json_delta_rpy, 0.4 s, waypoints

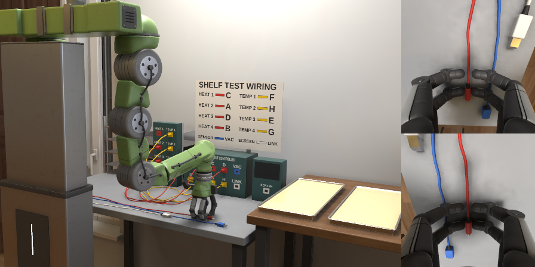R 364 -280 797, 0 0 -100, 100 0 0, 10, tips 19 -13 130, 18 13 130, -18 14 130, -18 -14 130. L 373 391 797, 0 0 -100, -100 -2 0, 10, tips 18 13 131, 18 -13 131, -18 -13 131, -18 13 131. Base. Camera -1042 -1033 1351, 87 47 -14, 48 -88 1

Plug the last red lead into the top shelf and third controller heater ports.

{"right": {"position": {"x": -0.5, "y": 0.3, "z": -1.3}, "rotation": {"roll": 0.0, "pitch": 0.1, "yaw": 0.0}, "grip": 0.00, "thumb": {"thumb_x": 0.0, "thumb_y": 5.2, "thumb_z": -0.1}, "index": {"index_x": 0.0, "index_y": -7.6, "index_z": 0.0}, "middle": {"middle_x": 0.0, "middle_y": -0.8, "middle_z": 1.0}, "ring": {"ring_x": 0.0, "ring_y": 0.8, "ring_z": 1.0}}, "left": {"position": {"x": -0.2, "y": -0.1, "z": -0.7}, "rotation": {"roll": 0.0, "pitch": 0.1, "yaw": 0.0}, "grip": 0.00, "thumb": {"thumb_x": 0.0, "thumb_y": -4.5, "thumb_z": -0.2}, "index": {"index_x": 0.0, "index_y": 7.7, "index_z": 0.1}, "middle": {"middle_x": 0.0, "middle_y": 0.5, "middle_z": -0.9}, "ring": {"ring_x": 0.0, "ring_y": -0.5, "ring_z": -0.9}}, "base": {"forward": 0.1, "left": -0.1, "turn_left": 0.0}}
